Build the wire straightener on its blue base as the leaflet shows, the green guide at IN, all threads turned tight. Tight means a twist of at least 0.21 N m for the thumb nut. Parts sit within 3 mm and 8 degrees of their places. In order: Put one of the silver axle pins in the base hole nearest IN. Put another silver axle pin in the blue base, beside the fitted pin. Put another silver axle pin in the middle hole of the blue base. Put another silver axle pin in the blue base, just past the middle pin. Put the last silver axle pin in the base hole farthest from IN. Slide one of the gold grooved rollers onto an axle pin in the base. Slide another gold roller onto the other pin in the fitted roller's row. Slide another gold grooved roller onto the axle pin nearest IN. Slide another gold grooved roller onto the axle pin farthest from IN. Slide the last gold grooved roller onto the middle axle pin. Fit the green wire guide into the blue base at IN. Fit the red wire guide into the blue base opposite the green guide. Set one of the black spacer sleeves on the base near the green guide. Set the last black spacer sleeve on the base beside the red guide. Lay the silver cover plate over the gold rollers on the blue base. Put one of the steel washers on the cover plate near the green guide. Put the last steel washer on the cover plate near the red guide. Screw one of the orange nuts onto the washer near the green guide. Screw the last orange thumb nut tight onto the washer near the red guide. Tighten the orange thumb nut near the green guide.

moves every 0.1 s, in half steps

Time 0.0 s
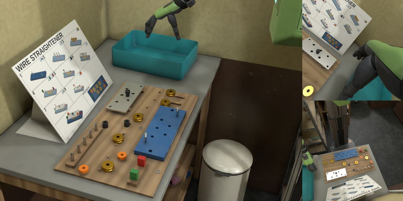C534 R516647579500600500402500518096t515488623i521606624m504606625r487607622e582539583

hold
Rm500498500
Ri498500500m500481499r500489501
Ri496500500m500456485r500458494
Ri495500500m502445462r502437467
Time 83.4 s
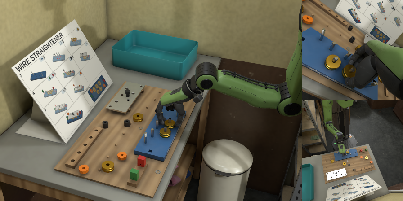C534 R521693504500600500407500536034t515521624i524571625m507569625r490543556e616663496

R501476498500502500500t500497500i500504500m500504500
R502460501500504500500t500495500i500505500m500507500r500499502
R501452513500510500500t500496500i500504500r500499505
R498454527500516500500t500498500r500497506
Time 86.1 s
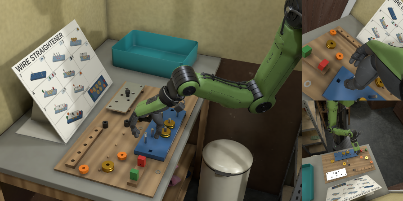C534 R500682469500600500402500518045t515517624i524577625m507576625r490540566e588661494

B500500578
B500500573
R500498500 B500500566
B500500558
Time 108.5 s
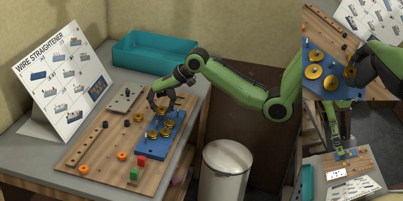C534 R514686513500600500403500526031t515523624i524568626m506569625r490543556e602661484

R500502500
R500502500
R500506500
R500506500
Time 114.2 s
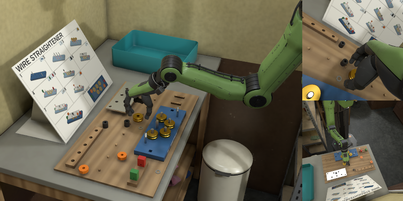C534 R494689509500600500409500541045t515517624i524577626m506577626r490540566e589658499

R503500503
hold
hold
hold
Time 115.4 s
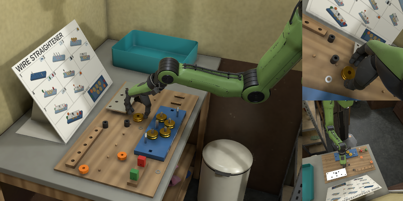C534 R494695519500600500414500551045t515517624i524577626m506577626r490540566e589657504

R502500501
hold
R500504500
R500510500
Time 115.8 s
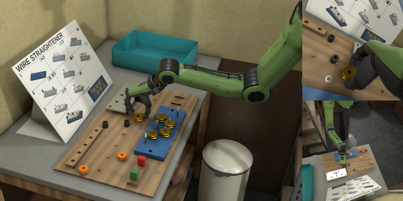C534 R494695519500600500414500551045t515517624i524577626m506577626r490540566e589657504

R500514500
R500514500
R500510500500498500500
hold
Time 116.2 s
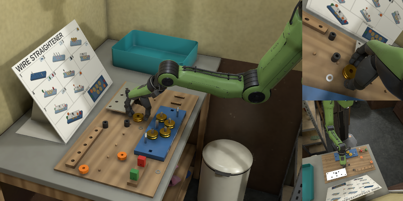C534 R494698519500600500413500550045t515517624i524577626m506577626r490540566e589657504

hold
hold
Rt500505501i500494500m500495500
Rt500505501
Rt500505500i500494500m500495500
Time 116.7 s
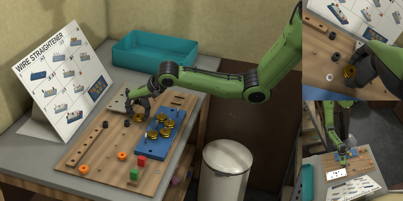C534 R494698519500600500413500550037t515521625i524572626m506573626r490540566e589657504

Rt500506500i500494500m500495500
Rt500506500i500499500m500495500
Rt500500499m500494500
Rt500503499i500496499m500499499
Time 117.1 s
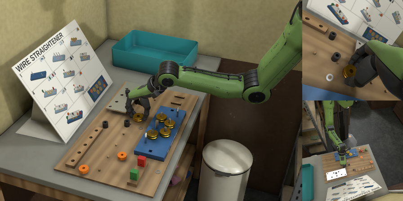C534 R494698519500600500413500550033t515522625i524571626m506569626r490540566e589657504

Rt500508498i499492498m500497498r500500499
Rt501515497i499492498m500496498r500500497
Rt501517496i499492498m500494498
R501498498r500500497
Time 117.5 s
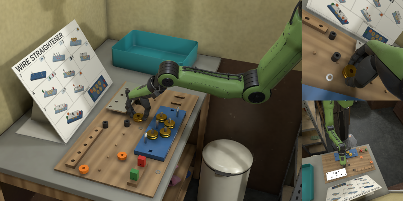C534 R494698519500600500413500550030t515523624i524569625m506568625r490540563e589657504

Rt502515497r500500497
Ri499491498
Rr500500497
hold
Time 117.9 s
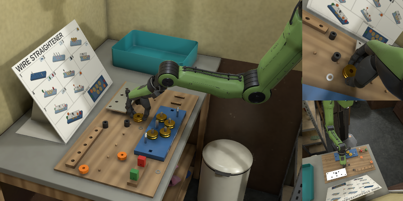C534 R494698519500600500413500550030t515523624i524569626m506568625r490541559e589657504

Rr500501497
hold
hold
R500496500r500501499
hold
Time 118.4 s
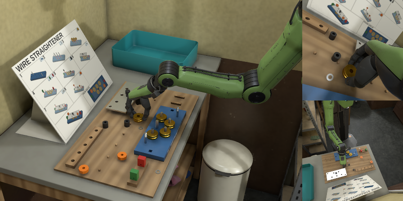C534 R494698519500600500413500550030t515523624i524569626m506568625r490542557e589657504

hold
hold
R509484488
R520466476500498500500
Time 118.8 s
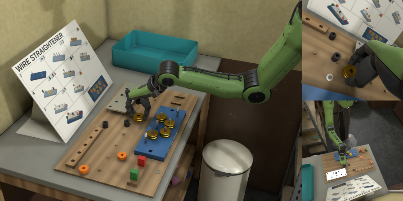C534 R495697518500600500413500550030t515523624i524569626m506568625r490542556e590657504

R536452458500494500500
R546448449500490500500
R550452444500488500500
R547458445500486500500
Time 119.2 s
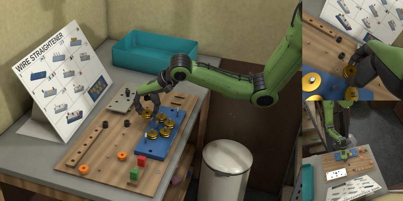C534 R503687509500600500410500545030t515523624i524569626m506568625r490542556e596660502

R543476450500486500500
R536492458500486500500
R521500474
hold
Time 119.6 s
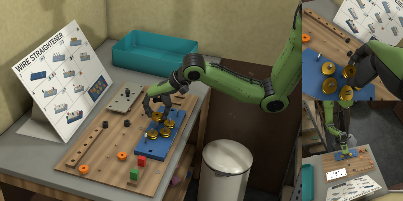C534 R510684501499600500407499536030t515523624i524569626m506568625r490542556e602662498

R499500497
Rt503515497i498491498r500501499
hold
hold
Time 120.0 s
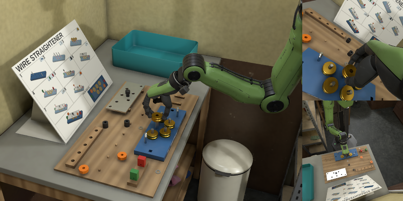C534 R510684501500600500407500536030t516523625i524569626m506568625r490543556e602662498

R501500498
R501502498
R501504498
R501504498501500498500
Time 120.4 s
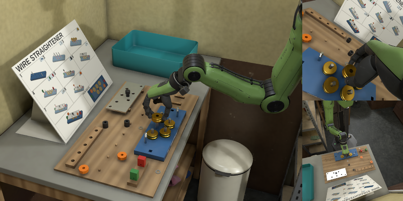C534 R510684501500600500407500536030t516523625i524569626m506568625r490543556e602662498

hold
R500502500500500500500
R500504500
hold
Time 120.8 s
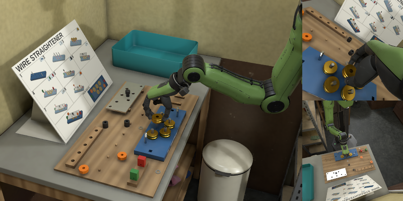C534 R510685501500600500407500536030t516523625i524569626m506568625r490543556e603662498

R500502500
R501504498
R501504498500498500500t500515497m500495499
R500506500
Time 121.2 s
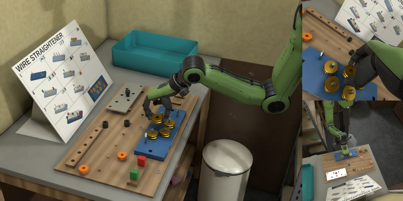C534 R510686500500600500407500536030t516523625i524569626m506568625r490543556e603662498

R502510501
R502512501
R502516501
R498510499
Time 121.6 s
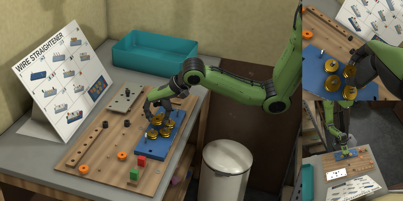C534 R511688501500600500406500535030t515524625i524569626m506569626r490543556e604662497

R501508498500498500500
R501508498
R500510500
R500510500
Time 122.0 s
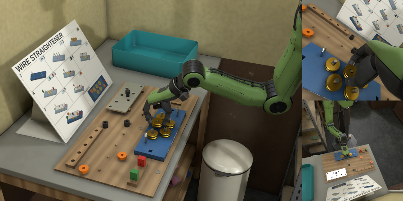C534 R511690501500600500406500535030t515524625i524569626m506569626r490543556e604662497

R500508500
R501508498
R501508498500498500500
R501510498
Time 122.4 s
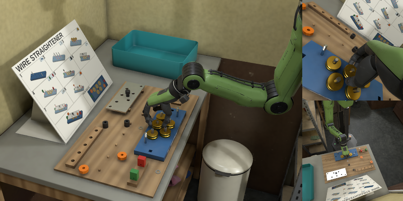C534 R511692501500600500406500534030t514524625i524569626m506569626r490543556e605662497

R500508500
Rt503515497m500494498
hold
hold
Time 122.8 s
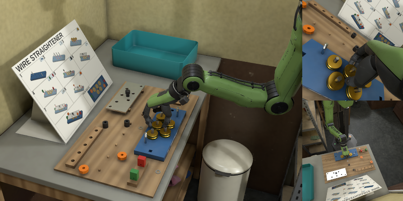C534 R511693501500600500406500534030t515524625i524569626m506569626r490543556e605662497

Rt501507499i500495499m500497499
R501496498t499500500i500499500m500500501
R501494498t500499500i500502500m500502500
R501488498t500498500i500503500m500503500
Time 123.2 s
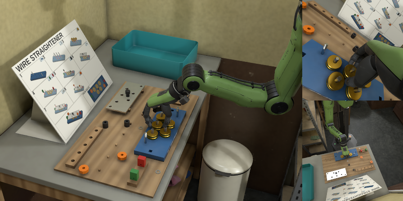C534 R511693501500600500406500534033t514522625i524571626m506570626r490543556e605662497

R503468503500504500500t500496500i500504500m500504499
R508450512500510500500m500504500r500499502
R524452533500520500500m500503500r500499505
R537466547500526500500t501500500m500501500r500499505
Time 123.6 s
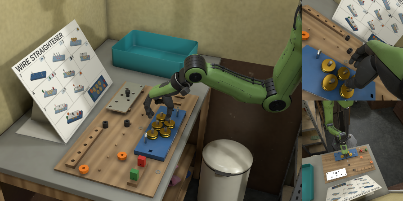C534 R513685503500600500409500541041t514519625i524574626m506575626r490542558e605661501

R531482536500520500500r500499505
Rr500499505
Rr500499504
R498500499r500499503
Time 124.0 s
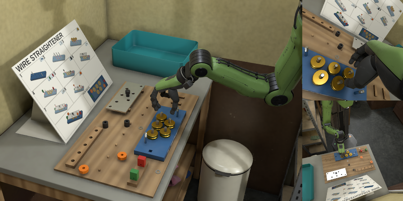C534 R517682508500600500413500549040t515519625i524575626m506575626r490541564e607660505

hold
hold
R499500502
R499500502
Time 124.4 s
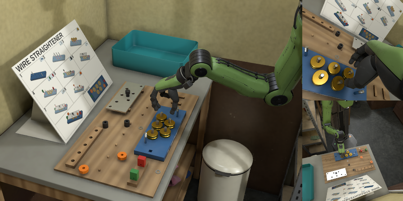C534 R517682508500600500413500549040t515519625i524575626m506575626r490540566e607660505

hold
hold
B500500501
B500500506
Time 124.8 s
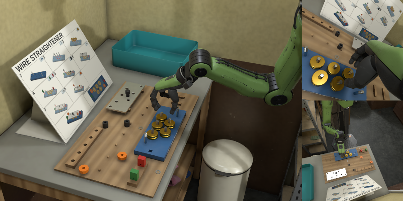C534 R517682508500600500413500548040t515519625i524575626m506575626r490540566e607660506

B500500516
B500500528
R499500497 B500500540
B500500550
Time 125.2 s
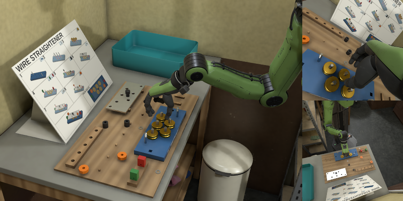C534 R511682498500600500409500541040t515519625i524575626m506575626r490540566e602660504

R499500497 B500500560
B500500567
B500500574
B500500578
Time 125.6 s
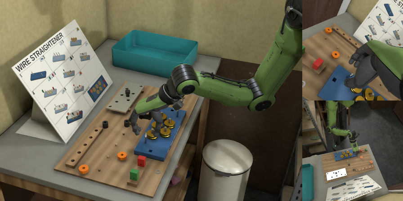C534 R500682473500600500402500522040t515519625i524575626m506575626r490540566e590660497

B500500582
B500500583
R501500498 B500500582
B500500579
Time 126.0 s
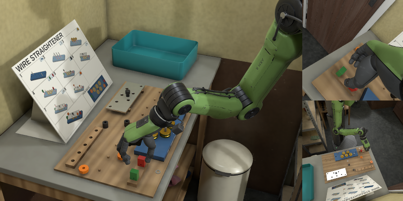C534 R495682441500600500400500498040t515519625i524575626m506575626r490540566e576660486

B500500575
B500500570
B500500563
R500500500 B500500554
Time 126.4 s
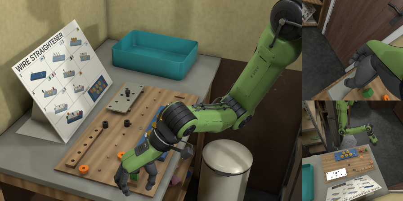C534 R496682415500600500402500479040t515519625i524575626m506575626r490540566e567660474

B500500544
R499500502 B500500533
B500500521
R501500503 B500500510
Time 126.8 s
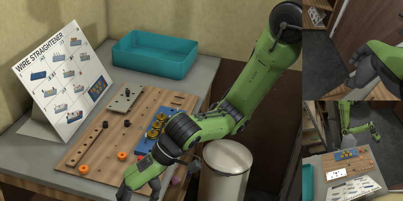C534 R498682404500600500404500470040t515519625i524575626m506575626r490540566e563660468

hold
hold
hold
hold
Rt500497500i499504500m500496498
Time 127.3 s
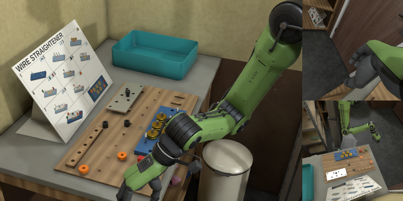C534 R499682404500600500405500470041t515519625i524575626m506575626r490540566e563660468

Rt500488501i497514501m499483488
Rt500478500i494521500m499472471
Rt500474498i493522498m500476461
Rt500480497i494517497m501487467
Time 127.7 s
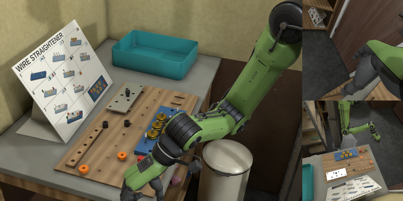C534 R499682404500600500404500470062t515495625i517599625m505545590r490540566e563660468

hold
Ri499504499m501498492
Rm500500494
R499500502t500508501i500497501
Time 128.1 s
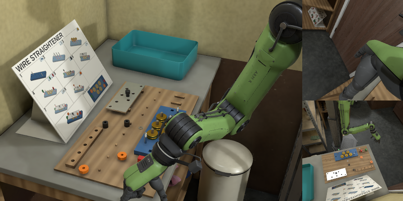C534 R499682404500600500404500470071t515488623i515605624m506543576r490540566e563660468

R495504528500512500500t500517502i500489502
R492508559500524500500t500516501i500489501
R489510577500532500500t500512500i500487500
R488510579500536500500t500511500i500489500
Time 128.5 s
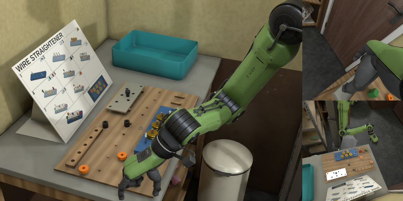C534 R497684416500600500401500487045t515507624i515590625m506544574r490540566e562657477

R489508573500536500500t500514500i500488500
R488508568500536500500t500514500i500488500
R490508565500536500500t500510500i500488500
R491508561503536499500t500503500
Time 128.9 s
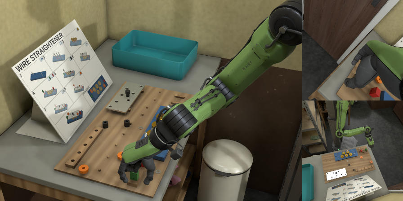C534 R495686430500600499401500513023t515521625i515575626m506544574r490540566e559652488

R491506557503534499500t500502499m500500499
R491506550502534501500t500499500i499498500m501500500
R493508546500534500500t500501500i500497500m501500500
R494510543500532500500t501506499i501492498m500500499r500500499
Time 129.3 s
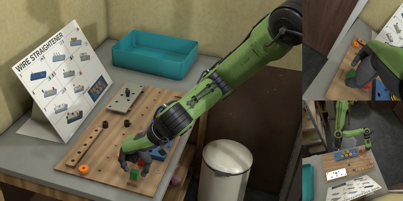C534 R493688440500600500407500537021t515522624i515571626m507544574r490540566e557648493

R496508526500522500500t500501500i500498500m499500500r500500501
R498502510t500505499i500495499m499500499r500500499
Rt499500500i500501500m500500501r500500501
Rt500499500i500501500
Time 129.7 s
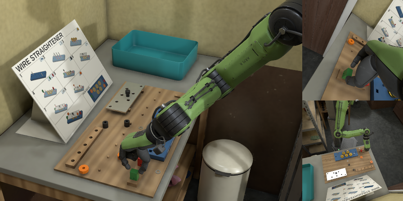C534 R493688442500600499410500543015t515526624i516568625m506543574r490540566e556647494

Rt500498501i499503501
R500504500500496500500
R500512500502492501500
R500516500502490501500
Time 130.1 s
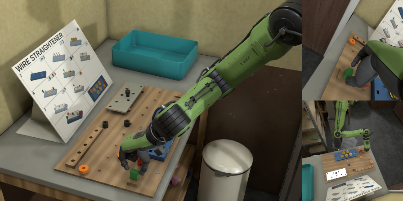C534 R493690442500600500408500540018t515524625i515570626m506543574r490540566e557647495

R500514500500490500500
R502508501
R502502501500498500500
R501500498
hold
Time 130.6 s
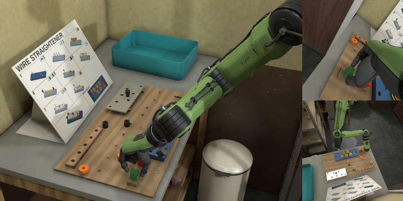C534 R493691442500600500407500536018t515524625i515570626m506543574r490540566e557647496

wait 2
Rt500506500i500494500
hold
Rt500506500i500494500
Rt500505500i501494500
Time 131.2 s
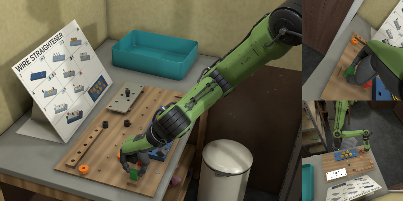C534 R493691442500600500407500536010t515529625i515565626m506543574r490540566e557647496

Rt500502500i501493500
Rt501504498i501494498
Rt501509497i501490497m500500497r500500497
Rt501515495i501488495
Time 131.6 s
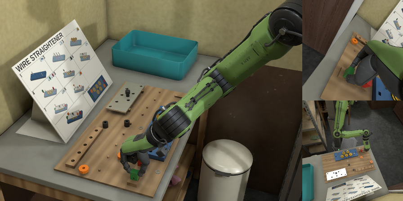C534 R493691442500600500407500536008t515530624i516562626m506544574r490540566e557647496

R500500500t501514496i502488496m500500497r500500497
Rt501514496m500500497r500500497
Ri502487496m500500497r500500497
Rm500500497r500500497
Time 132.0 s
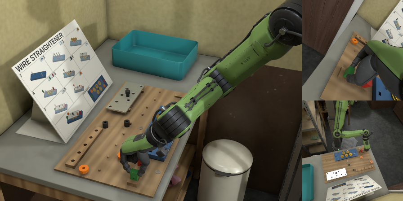C534 R493691442500600500407500536008t515530624i516562625m507544569r490540561e557647496

hold
R500492500500504500500m500500497r500501497
R503474499500512500500
R508458490500512500500
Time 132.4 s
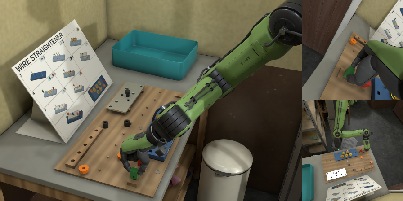C534 R493689442500600500408500540008t515530624i515562625m507544566r490541558e557647495

R516452481500502500500m500500497r500501498
R524456471500488500500
R529462469500476500500
R525474473500478500500m500501499r499501499
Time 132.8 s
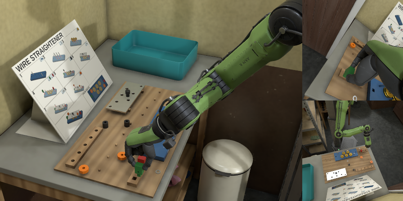C534 R497680437499600500406500534008t515530624i515562625m507544563r490542556e556648493

R515488484501488498500
R505498493501496498500
hold
hold
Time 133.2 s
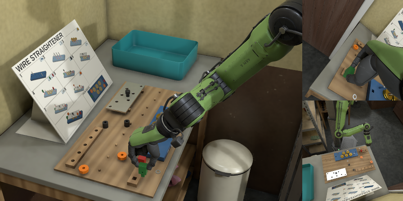C534 R499679435500600500404500529008t515530624i515562625m507545563r489543555e557649492

hold
R502500501
B500500493
B500500477
R499500502 B500500458
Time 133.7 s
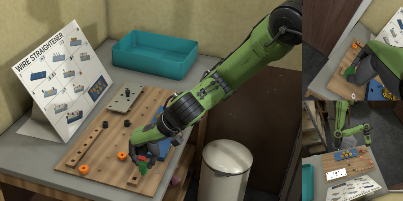C534 R499679438500600500405500531008t515530624i515562625m507545563r489543555e558649494

R500500504 B500500444
B500500435
B500500431
B500500433
